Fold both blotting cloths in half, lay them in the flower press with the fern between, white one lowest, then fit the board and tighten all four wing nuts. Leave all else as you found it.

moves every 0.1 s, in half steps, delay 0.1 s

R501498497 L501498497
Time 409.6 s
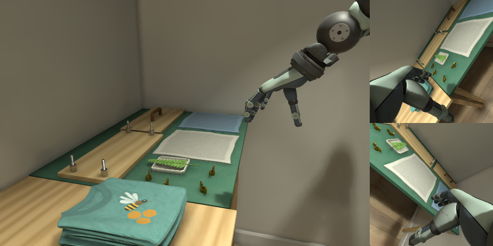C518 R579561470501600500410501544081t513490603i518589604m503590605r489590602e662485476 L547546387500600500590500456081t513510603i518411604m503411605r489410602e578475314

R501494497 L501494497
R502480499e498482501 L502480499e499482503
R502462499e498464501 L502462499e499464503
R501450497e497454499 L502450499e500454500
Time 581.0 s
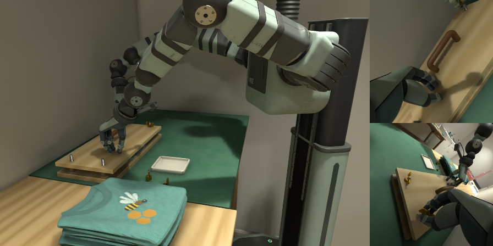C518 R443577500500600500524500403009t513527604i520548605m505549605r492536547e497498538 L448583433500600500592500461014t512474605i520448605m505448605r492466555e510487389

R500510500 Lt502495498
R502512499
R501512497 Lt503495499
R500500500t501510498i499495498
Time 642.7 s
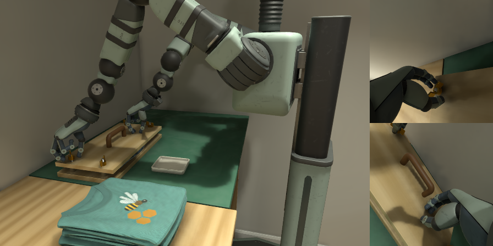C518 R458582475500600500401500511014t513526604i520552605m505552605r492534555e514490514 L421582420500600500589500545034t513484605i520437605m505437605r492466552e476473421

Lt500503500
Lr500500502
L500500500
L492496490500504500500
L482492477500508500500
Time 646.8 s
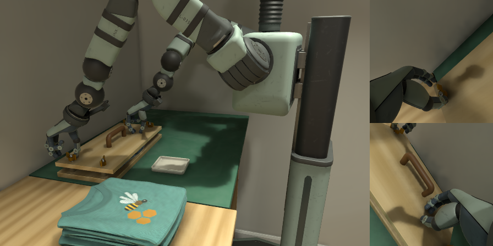C518 R458582476500600500401500511013t513526604i519552605m505552605r492534555e514490514 L417581419501600501599500485041t519489605i520435606m505435605r492466555e477473403

L467500496498508501500t492501500
L465500509500510500500t493497499
L472500524500510500500t494495499
L480500536500510500500t497493499
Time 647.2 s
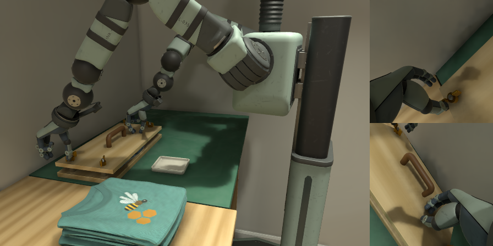C518 R458582475500600500401500511013t512527605i519552605m505552605r492534555e514490514 L411581419501600500598499479047t511494604i520435606m505435605r492466555e474476404

L497498541500510500500t499492500
L511498541500510500500t502491500
L525500532501508502500t504492500
L534500520501508502500t506494500
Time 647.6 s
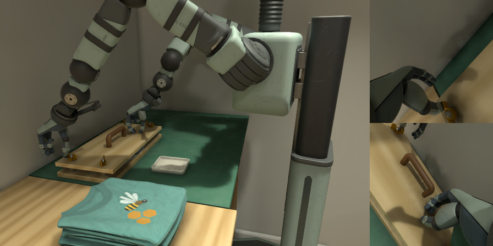C518 R458582475500600500401500511013t512526605i519552605m505552605r492534555e514490514 L411581426500600500596500472040t506487604i520435606m505434605r492466555e474475407

Rt503503500 L539500504500508500500t507497501
L537502490499508498500t507501501
L527502479499508498500t506504501
L514504472500510500500t504507501
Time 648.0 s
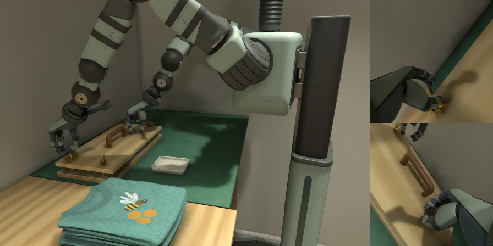C518 R458582475500600500401500511013t513526605i520552605m505552605r492534555e514490514 L417581427500600500594500466031t513479604i520435606m505435605r492466555e476473404

L501504470500510500500t502508501
L493504471499508498500t500509501
L493502479t497509501
L498502488498502501500t494508500
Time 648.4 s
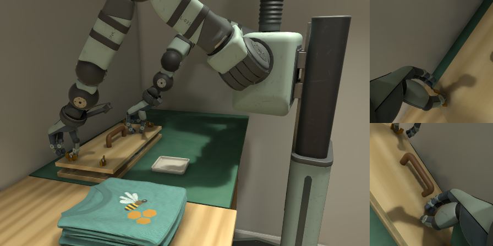C518 R458582476500600500401500511013t513526605i519552605m505552605r492534555e514490514 L417581422500600501591500460036t520484604i520435606m505434605r492466555e476474400

Lt492506500
Rt502503499 Lt492504500
L499500496500500500500t493502500
Lt494500499
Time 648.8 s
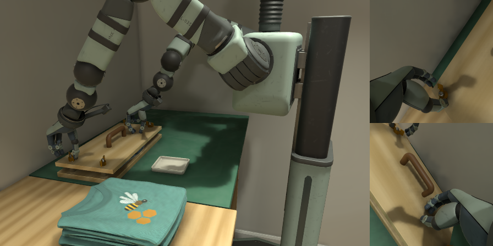C518 R458582475500600500401500511013t513527605i520552605m505552605r492534555e514490514 L418581421500600500591500459044t515491605i520435606m505434605r492466555e476474399

Lt494498499
hold
Lt496497500
Lt497497500
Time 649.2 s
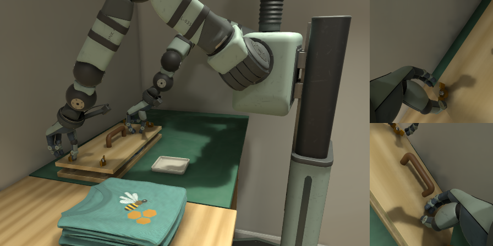C518 R458582475500600500401500511013t513526604i519552605m505552605r492534555e514490514 L418581420500600500591500459043t511490604i520435606m505434605r492466555e476474399

Lt498496500
hold
Lt499496500
hold
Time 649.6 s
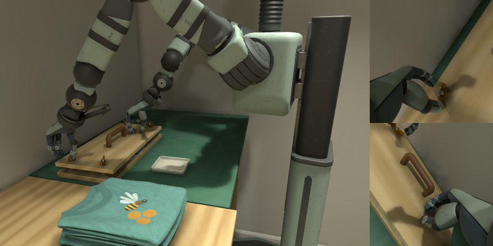C518 R458582475500600500401500511013t513526604i519552605m505552605r492534555e514490514 L418581420500600500591500459041t511489605i520435606m505434605r492466555e476474399

L492500501t500496499
L482502497t500496499
Rt502503500 L474502498t501495499
L470500504
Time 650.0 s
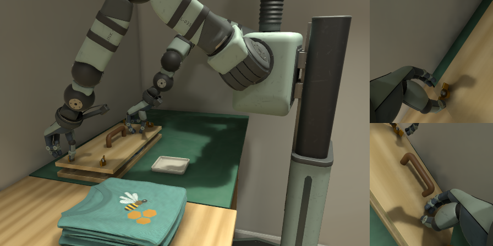C518 R458582475500600500401500511013t513527604i519552605m505552605r492534555e514490514 L415581420500600500591500459041t511488604i520435606m505435605r492466555e475475399

L470500516
L475500527t500495500
L488500535t501495500
Rt503503500 L506500538
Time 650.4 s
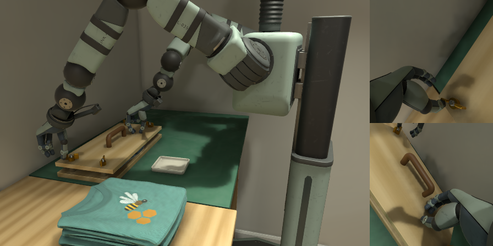C518 R458582475500600500401500511013t512526604i519552605m505552605r492534555e514490514 L409582423500600500591500459039t510487604i520435606m505434605r492466555e473477403

L521500533t503496500
L532500521t504498500
L536502507
L535502493499498498500t504502501
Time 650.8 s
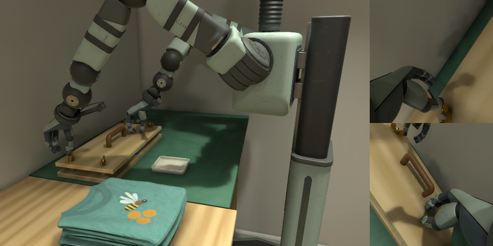C518 R458582475500600500401500511014t512526605i519552605m505552605r492534555e514490514 L414581429500600500591500459034t511482604i520435606m505434605r492466555e475475405

L527502481t504504501
L516502472t503506501
L505502469500500500500t501507501
L494502470t499508501
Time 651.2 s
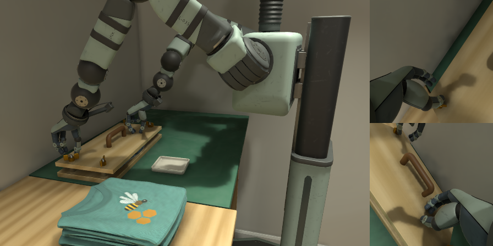C518 R458582476500600500401500511013t513526605i519552605m505552605r492534555e514490514 L419581425501600500591500459034t516482604i520435606m505435605r492466555e476473402

L493500477t496498500i500505500m500504500e499506479
L500500487t495495500i500506500m500505500
L506500492498502501500i500507500m500505500
L506502494498504501500t496496500m500505500
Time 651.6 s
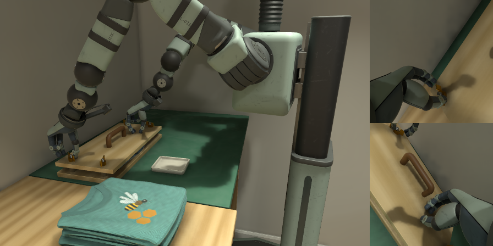C518 R458582475500600500401500511013t513526605i519552605m505552605r492534555e514490514 L419582421501600500591499459028t517480605i520441606m505439605r492466555e477474399

L505502496500510500500t496498499i500503499m500501499
Rt502503500 L505500496501516502500t497494498i499505499m500503499r500500499
L503500495499522503500t498489497i499508498m500505498r500500497
L501500497498530501500t499488497i499509498m500506499
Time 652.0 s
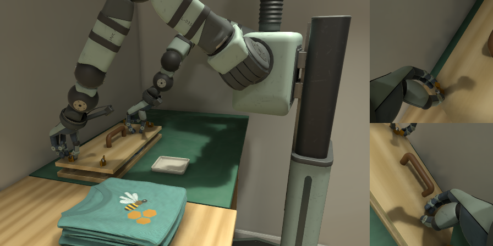C518 R458582475500600500401500511013t513526605i519552605m505552605r492534555e514489514 L420582421500600500587500452021t515476604i520443605m505442604r492466555e477474396

L498500501500536500500t498492498
L496498501500538500500t498498500i500502500m500500501r500500498
L498498501500538500500t498501500i500500501m500498501r500500498
L499498503500538500500t498501500r500500498
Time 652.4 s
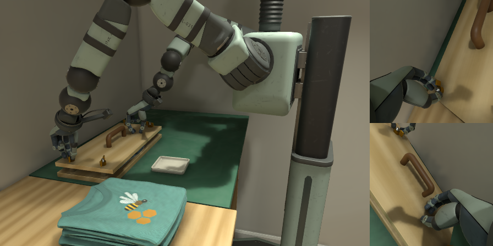C518 R458582475500600500401500511013t512527605i519552605m505552605r492534555e514490514 L420582420500600500572500431014t515473604i519447605m505446604r492466552e476477394

L499500503500538500500r500499499
L499500503500538500500m500499500
L501500502497536499500t497499500
L501500502497536499500t497497499i500501499
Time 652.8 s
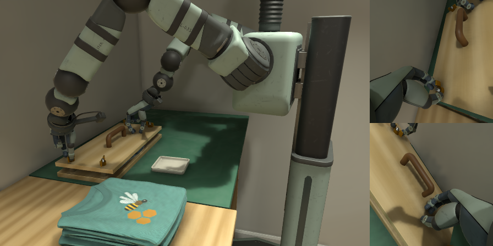C518 R458582475500600500401500511013t512527605i519552605m505552605r492534555e514489514 L420582421500600500548500412017t516474604i519446606m505444605r492465550e473481393

L501500502500538500500t496495499i500502499m500501500r500500499
L501500502500538500500t496493498i500503498m500503499r500499498
L501500502500538500500t496491498i500505499m500504499
L501500504500538500500t497489497i500508498m500505499r500499498
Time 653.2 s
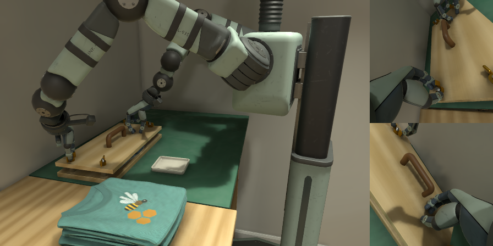C518 R458582475500600500401500511013t512526605i519552605m505552605r492534555e514489514 L420582421500600500525500403015t517473604i519445605m505446604r492464549e471485393

L501500504500538500500
Rt503503499 L501502504499538498500i501507498
L503500503499538498500t495493498i501505499m500499500r500500499
L503500503500538500500t494496499i501504499m500498501
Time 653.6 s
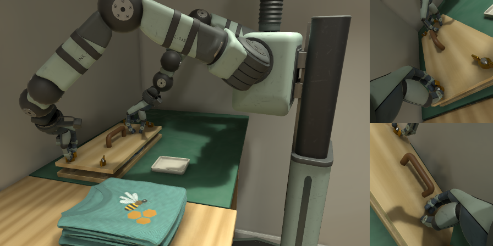C518 R458582475500600500401500511014t512526605i519552605m505552605r492534555e514489514 L419582421500600500498500400012t519472604i518445605m505450603r492464548e468491394

L505502503500538500500t494497499i501503499m500497501r500501500
L505502503499540498500t493498499r500501502
L505502503499540498500t492499500i502502500m500498501r500501503
Ri501500500 L505502503499540498500i502502500r500501503
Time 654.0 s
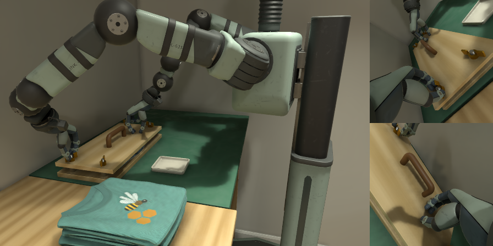C518 R458582475500600500401500511014t513526604i519552605m505552605r492534555e514489514 L419582421500600500471500404015t522474604i518445605m505447604r492465548e465498395

L507502502499538498500t491495499i502504499m500501500
Rt503504500 L506502500499538498500i502503499
L506502500500540500500t490496499m500500499
L506502500498540501500t489498500i502502500m500499500
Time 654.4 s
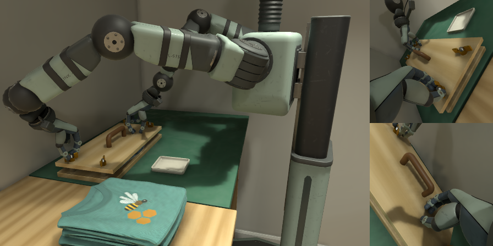C518 R458582476500600500401500511014t513526604i520552605m505552605r492534555e514489514 L419582422500600501447500415015t525474604i518445605m505447605r492466551e463505396

L508504499497532499500
L508502498499518498500t487497500i502503500m500501500
Rt502504500 Lt486497500m500501500
Lt486499500i503501499m500499500
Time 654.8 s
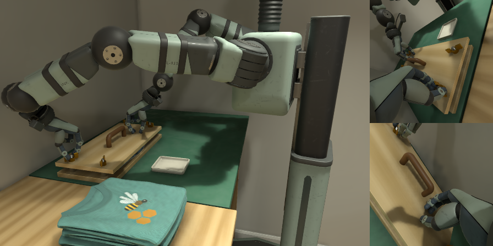C518 R458582476500600499401500511014t513526605i520552605m505552605r492534555e514489514 L419581422500600500433500425013t527473604i517447605m505447604r492466551e463508397

Lm500499500
Lt486501501i503500500r500500501
Rt502504499 Lr500500502
L509504497497512499500t487497500i503502500m500502500r500500501
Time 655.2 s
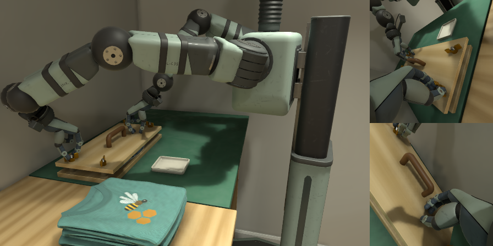C518 R458582475500600500401500511013t513526605i520552605m505552605r492534555e514489514 L419581422499600501433500425013t527472603i516447605m505446604r492466551e463508397

L513506496497524499500t487498500i503501500m500501500r500500499
L517506494498534501500t487499500
L516506492499538504500t486500500i504500500m500499500
L515506493498538507500t485500500i504499500r500500501
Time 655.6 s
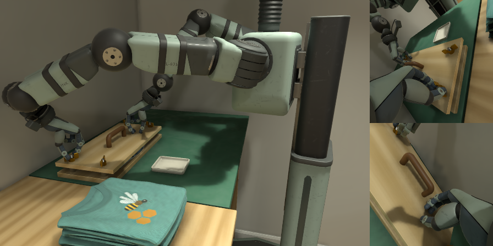C518 R458582476500600499401500511014t513526605i520552605m505552605r492534555e514489514 L420581422497600501422498437013t527473604i516448605m505447604r492466551e462508400

R504516501t501505499 L514506491499538509500t485500500
L512506492498534507500i504498501r500500502
R502514499 L511506490497524503500t486497500i504499501m500501500
L502500499500500500500t485493499i504500500m500502499r500500499
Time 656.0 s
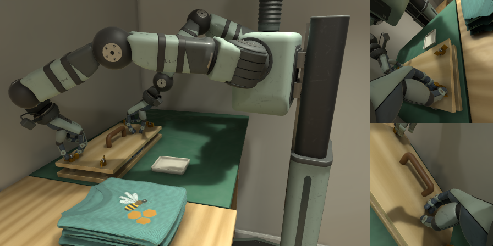C518 R458582476500600499401500511013t513526604i520552605m505552605r492534555e514489514 L420581423491599503410493456014t529474603i516450604m505446604r492466552e462508403

Lr500500498
hold
Rt501504500 Lm500501500r500500498
hold
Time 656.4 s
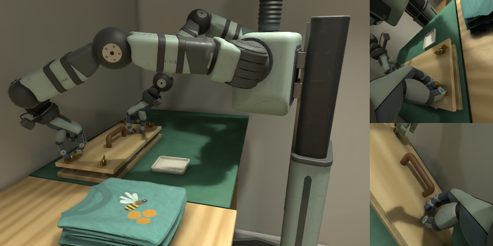C518 R458582475500600500401500511013t512526604i520552605m505552605r492534555e514489514 L420581423491600504412494452012t529473603i517449604m505448604r492466551e462508402

Lt484495499r500500498
R503502501t502503500i499501500m500501500 L505500496497496499500t484497500i503499501m500499501r500499499
R503484501t502504499i499500500m500499500 L505500496496484495500t487499501m500498501
R506452500t502499499i500503500m500503500 L506498494497470491500t489499501i502499501r500500501
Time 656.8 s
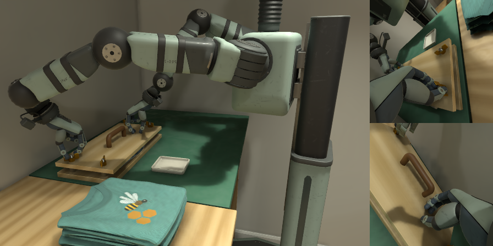C518 R458582475501600500401501511012t513528605i520553605m505553605r492534555e514488514 L420581423492600503414494449012t528473603i517448605m505448604r492465549e462507401

R516420497t500494500i500504500m500504500 L506494494496458489500t490501501i502499500r500501503
R531412492t499494500i500502500m500503500 L509480495497448491500t491506501i502495500m500496500r500502505
R547416489i500502500m500502500 L509460495498444494500t491506501i502495500m500496501r500501505
R565430485t499496500i500502500m500502500 L520440485499456498500t490506500r500500504
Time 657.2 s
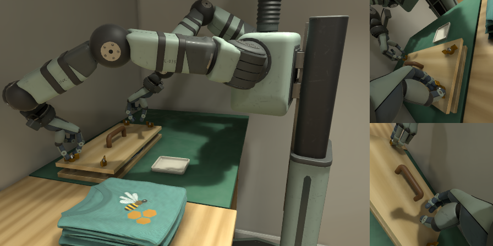C518 R463564474500600500401500511019t513524604i520556605m505556605r492534555e521476515 L420578421500600499439499421020t519477605i519444605m505444605r492467553e464501397

R578446481t499493500i500506500m500506500 L541428470500474500500t493503500i501497501m500498501
R581456478t500490500i500509500m500509500e530464496 L556426458500488500500t497503500i501497500m500497500
R579458478t500489500i500511500m500511500e530466494 L562430452t499505500i500494500m500494500
R568466482499502498500t500488500i500511500m500511500e527470493 L563436450t500508500i500492500m500491500
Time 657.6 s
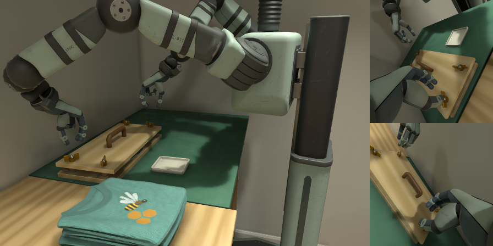C518 R477555470499600500401499511034t513517604i520563605m505563605r492534555e529467515 L429565415500600499449499414026t512480605i520441605m505442606r492466555e472482394

R553476487t500488500i500511500m500511500e521478493 L564438452t500511500i500490500m500489500
R531486492t500488500i500511500m500511500 L558446458t500512500i500489500m500489500
Rt500488500i500511500m500511500 L544458469t500512500i500489500m500489500
R503498501t500489500i500511500m500511500 L525476481t500512500i500489500m500489500
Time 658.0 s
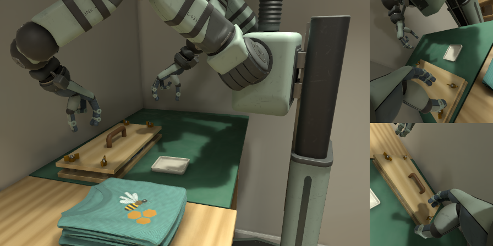C518 R486550468500600500401500512062t513502604i520577605m505577605r492534555e532463514 L441552405500600500449500414051t512492605i520429606m505429606r492466555e482470392

Rt500489499i500510499m500511500 Lt500512500i500489500m500489500
Ri500507499 Lt500511499i500490500m500488500
L503500501t501509498i500492499m500490499
R504500501 Li500495499
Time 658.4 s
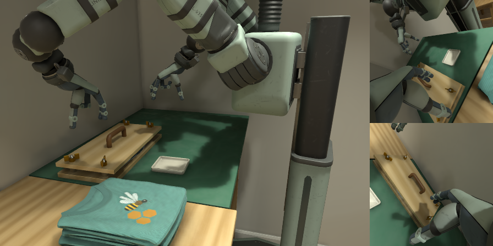C518 R486550468500600500401500512081t513490603i520589604m505589606r492534555e532463514 L442551404500600500448500414079t512506604i520415605m505415606r492466555e483469392

hold
Lt500501500m500499500
R504500501 L504498501
hold
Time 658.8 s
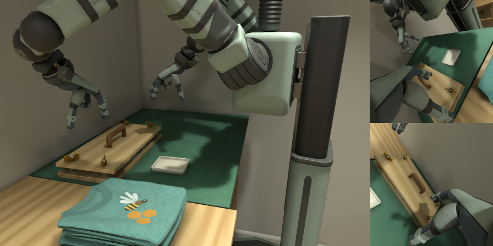C518 R486550468500600500401500512081t513490603i520588605m505589606r492534555e532463514 L443550404500600500448500414081t513511603i520411604m505410605r492466555e483469392

hold
hold
hold
hold
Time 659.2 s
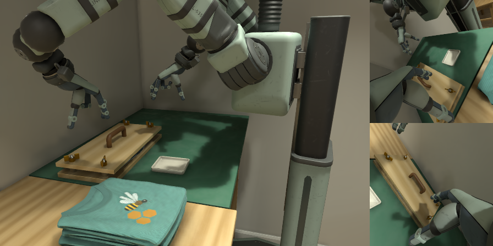C518 R486550468500600500401500512081t513490603i520588605m505589606r492534555e532463514 L443550404500600500448500414081t513510603i520411604m505410605r492466555e483469392

hold
hold
hold
hold
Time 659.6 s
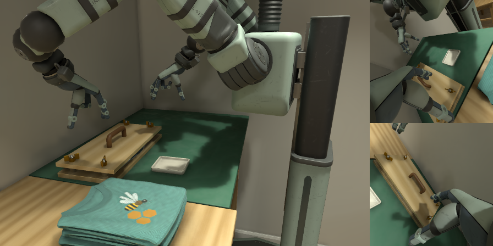C518 R486550468500600500401500512081t513490603i520588605m505589606r492534555e532463514 L443550404500600500448500414081t513510603i520411604m505410605r492466555e483469392

done
